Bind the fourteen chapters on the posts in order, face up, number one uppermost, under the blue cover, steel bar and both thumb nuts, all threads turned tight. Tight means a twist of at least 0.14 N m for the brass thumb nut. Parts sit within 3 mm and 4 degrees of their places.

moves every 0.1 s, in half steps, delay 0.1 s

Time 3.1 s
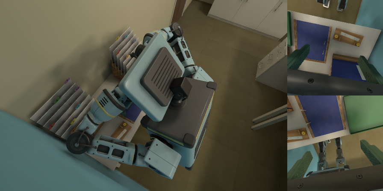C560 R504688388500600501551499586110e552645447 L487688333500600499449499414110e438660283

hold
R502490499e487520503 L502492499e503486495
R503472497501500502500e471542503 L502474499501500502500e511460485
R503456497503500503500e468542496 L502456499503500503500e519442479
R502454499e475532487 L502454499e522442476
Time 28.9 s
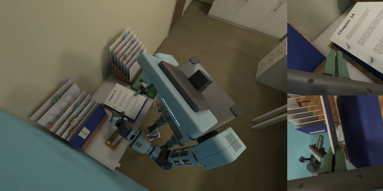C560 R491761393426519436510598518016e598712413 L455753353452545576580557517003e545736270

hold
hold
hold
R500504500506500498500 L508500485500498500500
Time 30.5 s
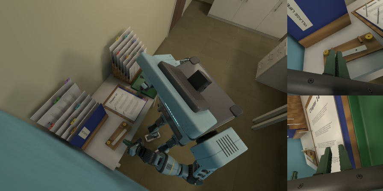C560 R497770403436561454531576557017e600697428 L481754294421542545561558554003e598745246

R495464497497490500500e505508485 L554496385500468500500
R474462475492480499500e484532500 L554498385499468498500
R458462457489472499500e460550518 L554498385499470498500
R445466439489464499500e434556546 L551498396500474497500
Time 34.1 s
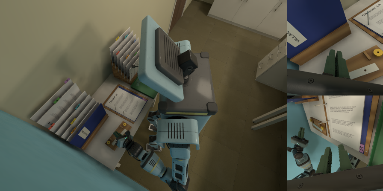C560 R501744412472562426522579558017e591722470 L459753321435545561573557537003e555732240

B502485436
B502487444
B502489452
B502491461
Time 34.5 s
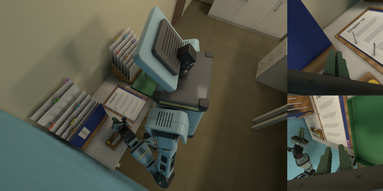C560 R513744427459561432531579553017e612722468 L456753345446545572579557523003e536732249

B501494471
B500496482
B500498492
hold
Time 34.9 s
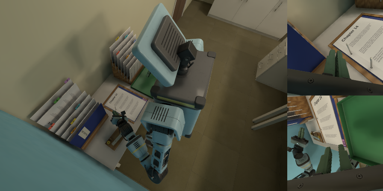C560 R518744432455561435535579551017e619722467 L456752353451545575580557518003e530732252

hold
R494488508503496500500
R487472519505492503500
R478460532511486507500
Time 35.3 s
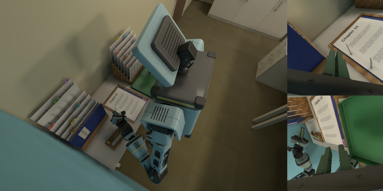C560 R517741434456562435532578554017e617721470 L455752353451545575580557518003e530732252

R470452539519476510500
R464446544525470510500
R461444547526466512500
R461444544529464512500
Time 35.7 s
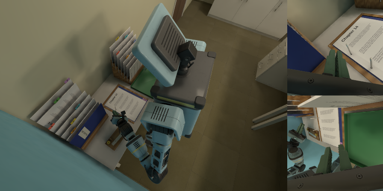C560 R509729443465570438513569571017e602714484 L455753353451545575580557518003e530732252

R463444543529464512500
R463446543529466512500e418472533
R463446543530466511500e416476525
R464450541531466508500
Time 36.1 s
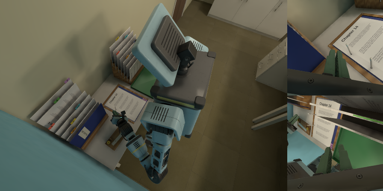C560 R502718453474581447487551585017e584708492 L455753353451545575580557518003e530732252

R463450543531464508500e423456521
R465454546529464507500e434440525
R466454550529464507500e446432523
R471458552529464507500e455434518
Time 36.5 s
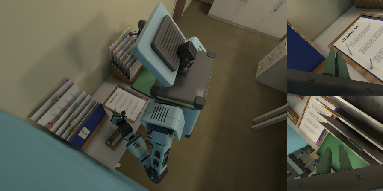C560 R494708463483591461461530587017e569696497 L455753353451545575580557518003e530732252

R473456555529464507500e462434514
R479460558530464504500e469438513
R485462560528464502500e478440511
R494462566528462502500e487440509
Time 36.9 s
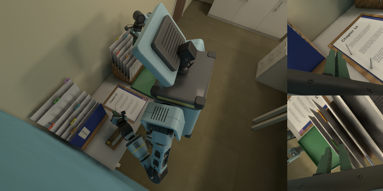C560 R489699476490597478437511577017e562682500 L455753353451545575580557518003e530732252

R499458569527462501500e494440508
R505462567526464496500e497444505
R507470563523466496500e504450505
R507484552519472497500e511462504
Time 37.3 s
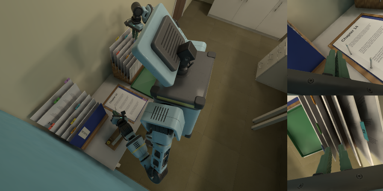C560 R490690491495600494418499557017e562669501 L455752353451545575580557518003e530732252

R508506538513482497500e513478502
R504520523509488498500e515486503
R502526511504494499500e514490504
R501520504e507496502
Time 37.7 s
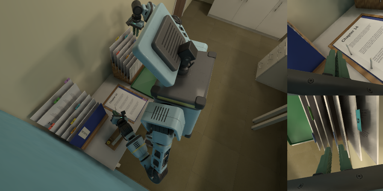C560 R492694497498600501413497548017e565666502 L456753353451545575580557518003e530732252

hold
R500500500
hold
R500500500
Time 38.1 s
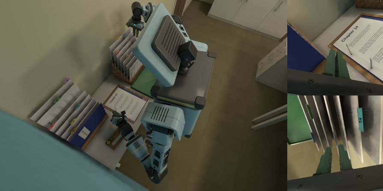C560 R492695497498600501413497548017e565666502 L455753353451545575580557518003e530732252

hold
R500498500
R500498500
hold
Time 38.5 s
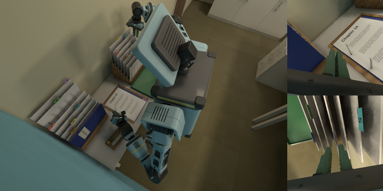C560 R492694497497600501413497549017e565666502 L455753353451545575580557518003e530732252

hold
hold
R496512493501500502497
R493526485
R487540479501500502500
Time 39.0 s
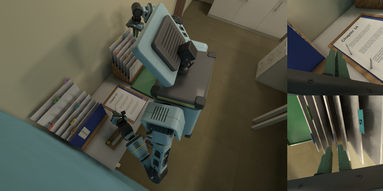C560 R491697495497600502413496549014e565667502 L455753353451545575580557518003e530732252

R484548475
R485546476
R490542482
R494542484
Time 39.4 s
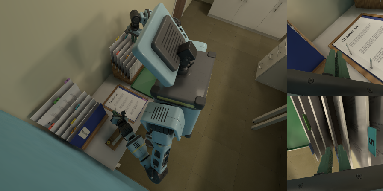C560 R488707491496600502413496548014e564670501 L455753353451545575580557518003e530732252

R496544483500500497500
R495538485
R497530490499500498500
R499516496
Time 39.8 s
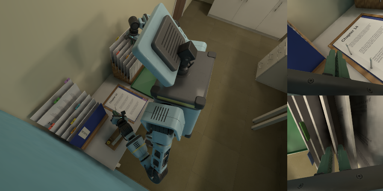C560 R487715487498600502413497548014e562674501 L455753353451545575580557518003e530732252

hold
R500500500
R499500498500500500486
hold
hold
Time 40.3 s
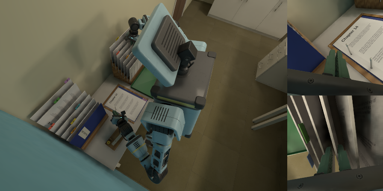C560 R487716487498600502413497548004e562674501 L455752353451545575580557518003e530732252

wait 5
R501500502
hold
hold
hold
R500486500
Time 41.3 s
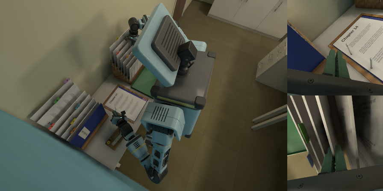C560 R487716487498600502412497548004e562674501 L455753353451545575580557518003e530732252

R502470499
R500458497
R500452497
R502438499e496472501
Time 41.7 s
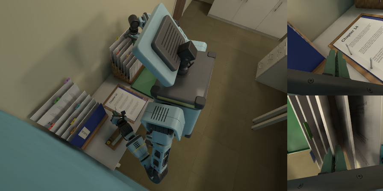C560 R487708487498600502413497548004e561671501 L455752353451545575580557518003e530732252

R503428497500500503500
R501424489498500507500
R500422476496500514500
R498414457493502522500
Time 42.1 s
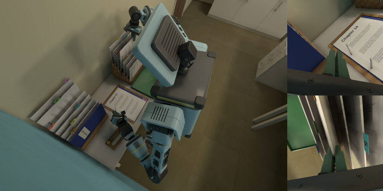C560 R487692484492600501413493548004e561665501 L455753353451545575580557518003e530732252

R498404439489504530500
R499402425488508532500
R499404419485510529500e499470498
R498412415483514523500e484466493
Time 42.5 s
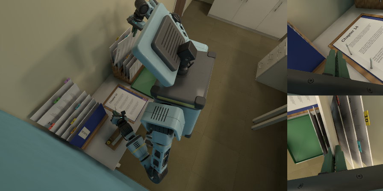C560 R487671469470595493419479554004e562660501 L456753353451545575580557518003e530732252

R498420409480518514500e470466489
R498444409478520505500
R497474413475522498500
R494502410469524492500
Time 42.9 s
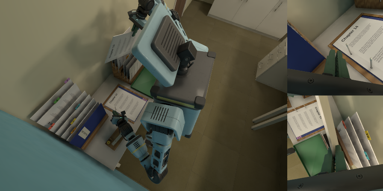C560 R486659449463592484430484569004e554654498 L455753353451545575580557518003e530732252

R492526407464524489500
R488548410461522486500
R484560414459522485500
R482568421459520485500e487546498
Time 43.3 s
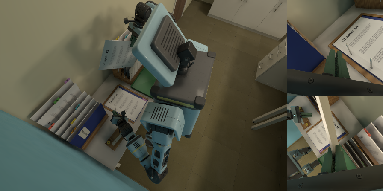C560 R483668429468588464443513581004e547660496 L455753353451545575580557518003e530732252

R483574428459518485500
R482578433457518484500
R483580438457518484500
R486580441459518485500
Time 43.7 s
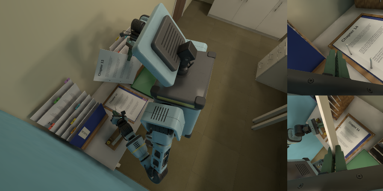C560 R480684414471576442458544579004e546673496 L455753353451545575580557518003e530732252

R488580447459518485500
R494580453457516487500
R498582457457516487500e532572494
R502584462457518484500e538570492
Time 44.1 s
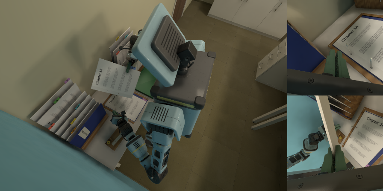C560 R478702403470557424474572564004e550689494 L455753353451545575580557518003e530732252

R507582465459518485500e542572488
R515586469457518487500e552576484
R522586473457518487500
R533592480460520487500
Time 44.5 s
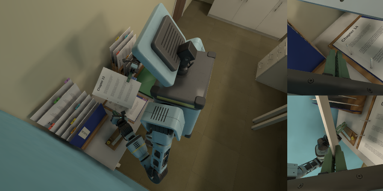C560 R481720395464534413490591540004e561706491 L455753353451545575580557518003e530732252

R539592487463518487500
R543596492466516487500
R543596495468516490500
R534584497478512493500
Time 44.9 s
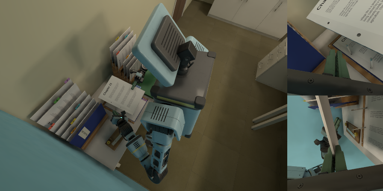C560 R488739393455516412502598518004e575718484 L455752353451545575580557518003e530732252

R523570499489506496500
R509550498494502500500
R502538499
R500520500
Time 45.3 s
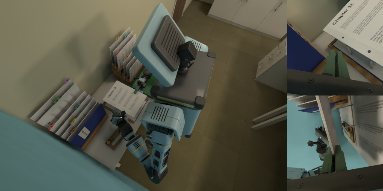C560 R492754393452510413505599509004e587730473 L455752353451545575580557518003e530732252

hold
hold
hold
R500506500
R503514500500498503500
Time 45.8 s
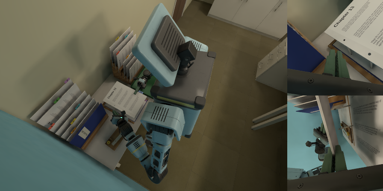C560 R492755393452510413505599509004e587730472 L455753353451545575580557518003e530732252

R503510500
R502502499498498501500
hold
hold
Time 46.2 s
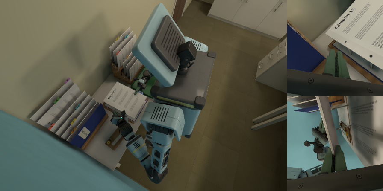C560 R493757393453510412505599509004e587731471 L455753353451545575580557518003e530732252

R500504500
R500508500
R500512500
R500512500
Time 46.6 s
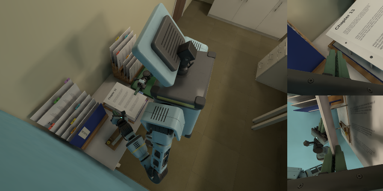C560 R493758393453510412504600509004e587732470 L455753353451545575580557518003e530732252

R500512500
R500510500
R500506500
hold
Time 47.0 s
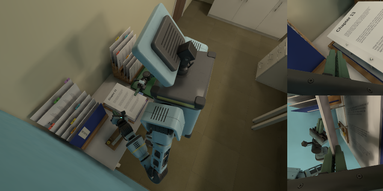C560 R493761393453510412504600509004e587733469 L455753353451545575580557518003e530732252

hold
R499504498506500498500e487488516
R497510497513500494500e481482527
R497510497513500494500
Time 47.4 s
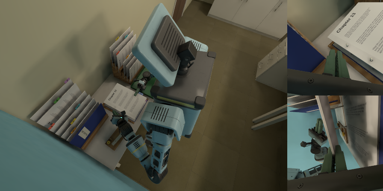C560 R493762393453514413506599512004e585730472 L455752353451545575580557518003e530732252

R500508497509500495513
R500502500506500498500
R500500500
hold
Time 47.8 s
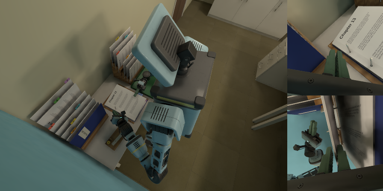C560 R492763393453522414510598519017e583729474 L455752353451545575580557518003e530732252

hold
hold
R500506500505500496500
R501512502510500494500
